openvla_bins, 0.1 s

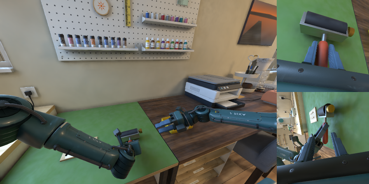R 107 184 466, -89 41 22, 46 70 55, 40. L -42 273 486, 3 26 96, 96 -27 4, 27. Base. Camera 1234, 0 -93 -36

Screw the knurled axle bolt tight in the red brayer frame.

128 128 128 128 128 128 92 132 128 135 128 117 135 3 128 128 128
